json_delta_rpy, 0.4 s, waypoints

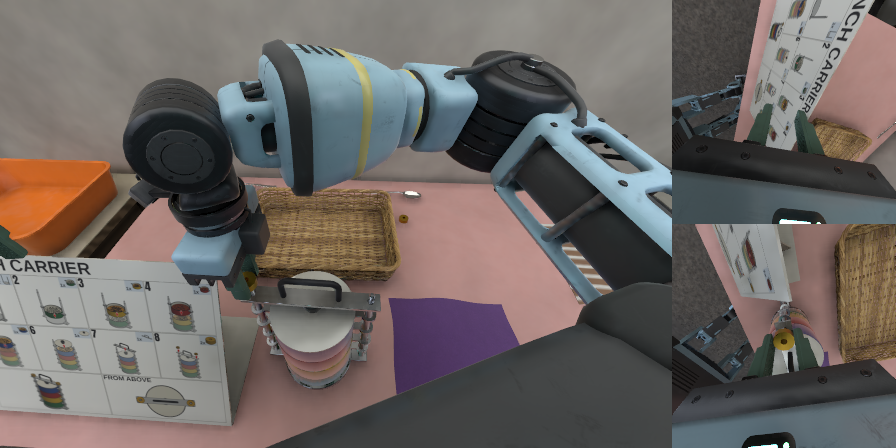R 386 31 1059, -1 1 -100, 93 -37 -1, 27. L 439 279 1131, 0 0 -100, 97 -24 0, 32. Base. Head -18 46. Camera 162 -25 1370, 66 -22 -72, -31 -95 0

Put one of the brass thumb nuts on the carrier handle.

{"right": {"position": {"x": -0.1, "y": 0.0, "z": -3.8}, "grip": 0.21}, "left": {"position": {"x": 0.0, "y": -0.1, "z": 0.0}}, "base": {"forward": 0.1, "left": -0.1, "turn_left": 0.0}}
